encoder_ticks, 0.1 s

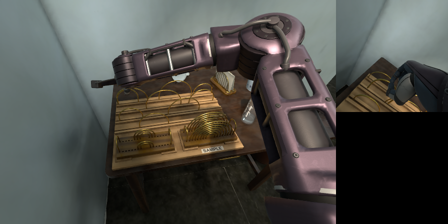R joints 110 18 -111 100 54 -64 100, 579 35 912, 22 12 -97, 98 -3 22, 0, tips 15 33 90, 16 44 91, 6 38 53, -9 35 48, -18 35 43. Torso joints 523. Base. Head -12 46. Camera 130 -18 1245, 68 -14 -72, -20 -98 0
3305,2255,783,3187,2662,1320,3185,0,15,33,90,16,44,91,6,38,53,-9,35,48,-18,35,43,523,0,0,2048,1916,2568

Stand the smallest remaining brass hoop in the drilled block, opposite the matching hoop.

3348,2299,769,3362,2644,1254,3290,0,17,44,84,18,34,85,6,38,53,-9,35,47,-18,35,42,521,0,0,2048,1917,2567
